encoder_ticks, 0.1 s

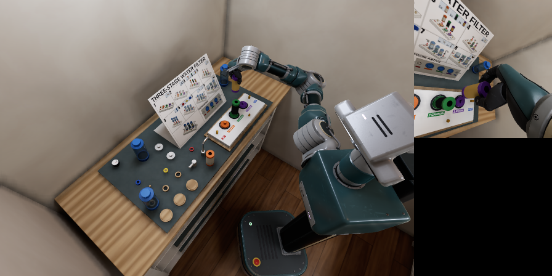R joints 117 115 -92 117 49 -106 48, 251 -606 254, -21 -10 -97, 41 -91 0, 32, tips 15 22 124, 24 70 125, 6 68 125, -10 43 56, -22 41 51. Torso joints 669. Base. Camera 429 215 954, -2 -57 -82, -100 5 0
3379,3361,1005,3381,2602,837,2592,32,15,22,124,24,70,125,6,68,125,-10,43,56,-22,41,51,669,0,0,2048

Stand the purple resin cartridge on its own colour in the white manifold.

3332,3457,998,3402,2586,908,2594,17,16,47,117,22,57,122,6,58,122,-10,43,56,-21,41,51,671,0,0,2048
